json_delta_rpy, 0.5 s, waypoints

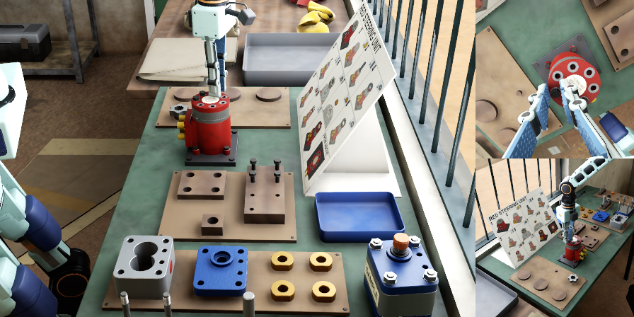R 505 74 969, 0 1 -100, -53 -85 0, 19. Base. Camera 314 -1095 1527, 16 83 -53, 98 -21 -2

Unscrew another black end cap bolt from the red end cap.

{"arm": {"position": {"x": -0.7, "y": 0.0, "z": -0.2}, "rotation": {"roll": 0.1, "pitch": 0.1, "yaw": -6.1}, "grip": 0.05}, "base": {"forward": -0.1, "left": 0.1, "turn_left": 0.0}}
